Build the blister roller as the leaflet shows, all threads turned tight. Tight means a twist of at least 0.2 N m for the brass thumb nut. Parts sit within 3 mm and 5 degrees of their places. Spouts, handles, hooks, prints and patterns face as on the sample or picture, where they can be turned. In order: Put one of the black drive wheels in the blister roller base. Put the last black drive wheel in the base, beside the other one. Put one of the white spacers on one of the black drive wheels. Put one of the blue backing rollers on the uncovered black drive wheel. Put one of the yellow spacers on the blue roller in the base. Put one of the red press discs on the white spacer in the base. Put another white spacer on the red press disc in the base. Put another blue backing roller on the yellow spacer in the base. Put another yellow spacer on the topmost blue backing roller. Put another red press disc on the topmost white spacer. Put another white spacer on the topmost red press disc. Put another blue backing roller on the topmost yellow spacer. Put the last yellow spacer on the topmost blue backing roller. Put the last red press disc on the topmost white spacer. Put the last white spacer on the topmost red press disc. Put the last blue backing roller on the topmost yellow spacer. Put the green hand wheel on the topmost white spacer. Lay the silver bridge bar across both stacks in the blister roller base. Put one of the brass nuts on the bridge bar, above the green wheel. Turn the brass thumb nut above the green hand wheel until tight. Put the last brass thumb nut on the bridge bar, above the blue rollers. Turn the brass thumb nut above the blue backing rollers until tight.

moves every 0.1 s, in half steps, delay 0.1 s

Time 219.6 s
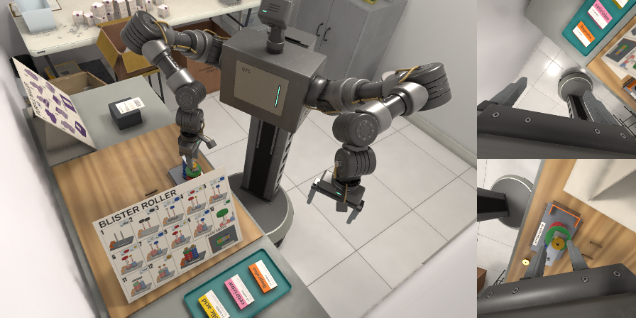C548 R477735450504600499472500404040e437630487 L582698378500600500413500550110e628616420

R477500591495472475500e409514591
R477512593496470473500
R478522592498472472500
R479534587501472473500e409582586
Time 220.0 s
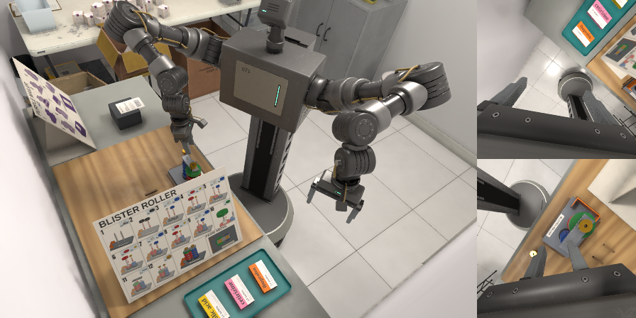C548 R473734467520598498490500400040e419633505 L582698378500600500414500550110e628616420

R480544584501470473500
R480556577502470472493e431596576
R482566570504470473500e447602561
R487574555505472475500e463596538
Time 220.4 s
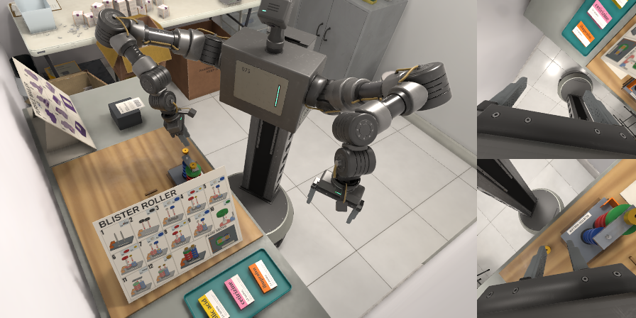C548 R468742484539592504510500401040e402649521 L582698378500600500413500550110e628616420

R491578540505472475500e479592515
R495572525505476479507e487580499
R497552514504484485500
R499530503502490492500
